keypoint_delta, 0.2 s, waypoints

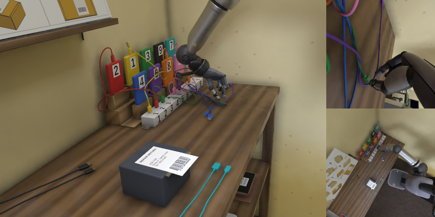R 181 387 1024, 26 89 -38, 82 0 57, 4, tips 13 28 104, 13 51 105, 5 37 63, -8 34 56. Base. Camera 419, -3 38 93, 100 8 0

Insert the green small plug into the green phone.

R499502498498502501504502508t500500500i500500500m500500500r500501500 B500500500
